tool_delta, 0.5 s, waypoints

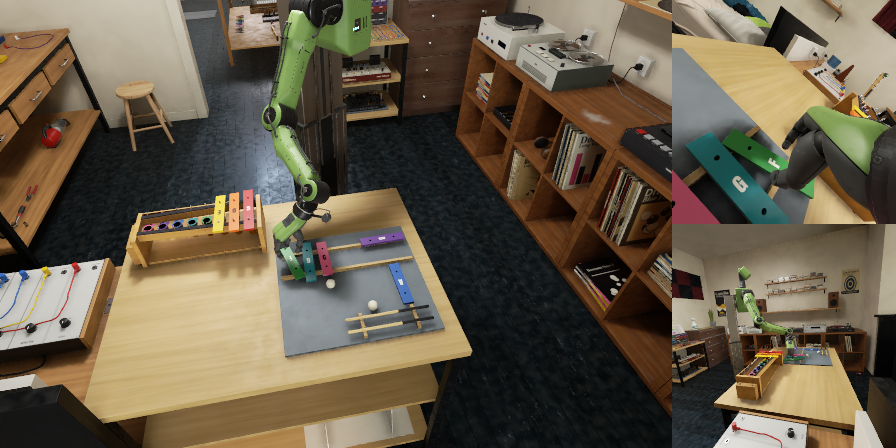R -178 926 882, -3 100 -1, -90 -3 -43, 23, tips 15 20 125, 15 73 125, 6 44 75, -10 41 66. Base. Camera 981, -2 68 74, 100 3 0

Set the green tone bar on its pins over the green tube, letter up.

R501500523504500500499t500500500i500499500m500500500r500500500 B500500500
